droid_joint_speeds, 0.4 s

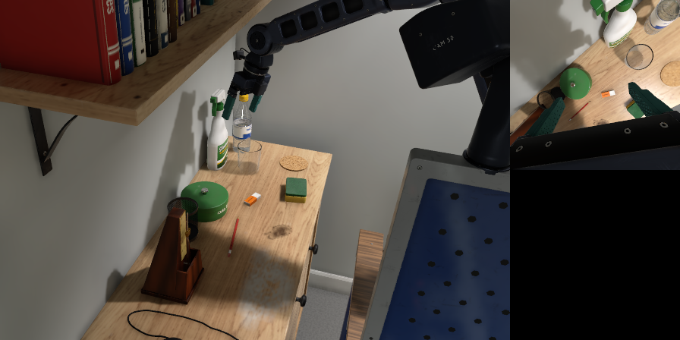R joints -55 29 17 92 -2 46 5, 426 672 279, -3 27 -96, 90 -41 -14, 110. Camera -780 343 871, 82 19 -53, 26 -97 6

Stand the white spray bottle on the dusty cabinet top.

[0.29, 0.25, 0.19, -0.32, -0.12, -0.04, -0.85, 0.00]
